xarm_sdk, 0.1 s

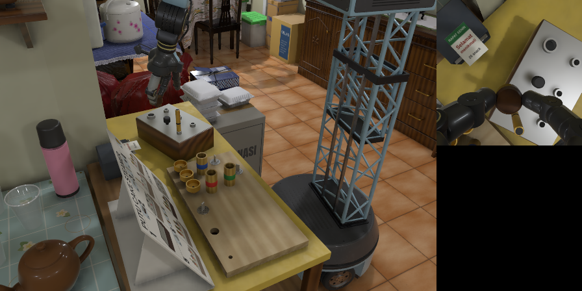R 755 79 1047, 22 -19 -96, -55 -83 4, 28, tips 0 -27 175, 30 95 176, 0 25 178, -30 101 174. Camera 828 1239 1595, -20 -81 -55, -97 24 -1
arm.set_servo_cartesian([755.3, 79.0, 1047.3, 177.8, -16.9, -32.9])
arm.set_gripper_position(158)
arm.move_thumb(0.0, -27.2, 175.4)
arm.move_index(30.3, 95.0, 176.3)
arm.move_middle(0.0, 24.5, 177.7)
arm.move_ring(-30.3, 101.4, 174.3)

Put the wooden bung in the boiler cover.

arm.set_servo_cartesian([766.0, 24.0, 1054.1, 177.8, -16.9, -36.9])
arm.set_gripper_position(77)
arm.move_thumb(0.0, -18.6, 172.8)
arm.move_index(30.3, 94.9, 176.3)
arm.move_middle(0.0, 11.7, 173.2)
arm.move_ring(-30.3, 107.7, 169.5)
